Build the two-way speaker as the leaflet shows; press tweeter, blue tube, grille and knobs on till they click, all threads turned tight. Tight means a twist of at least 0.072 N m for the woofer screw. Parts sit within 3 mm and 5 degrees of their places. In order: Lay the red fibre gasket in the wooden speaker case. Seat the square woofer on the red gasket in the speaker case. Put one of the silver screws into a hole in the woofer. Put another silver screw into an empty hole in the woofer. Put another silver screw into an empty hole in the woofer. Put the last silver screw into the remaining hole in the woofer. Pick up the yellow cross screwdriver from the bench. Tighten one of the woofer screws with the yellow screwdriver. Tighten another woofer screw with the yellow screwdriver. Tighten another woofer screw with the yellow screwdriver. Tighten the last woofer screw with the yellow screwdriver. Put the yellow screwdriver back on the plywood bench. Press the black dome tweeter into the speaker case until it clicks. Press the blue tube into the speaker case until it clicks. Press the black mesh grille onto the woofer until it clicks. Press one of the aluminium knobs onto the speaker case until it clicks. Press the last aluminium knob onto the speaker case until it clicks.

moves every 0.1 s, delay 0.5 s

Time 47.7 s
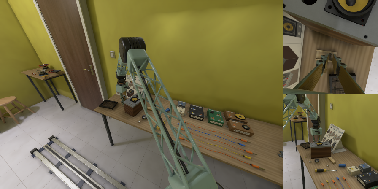C532 R446670472500600499458500409018e485518384 E476532

R500504500
hold
R499501500500500501482
hold
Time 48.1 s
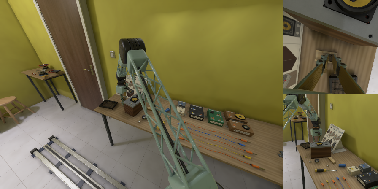C532 R446672472500600499458500409018e485520384 E476532

R500501500
hold
hold
hold
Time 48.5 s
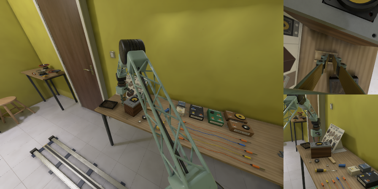C532 R446674472500600499458500409018e485520385 E476532

R501492500
R500483499501498500500
R494480492501489500500
R489484484501479500500
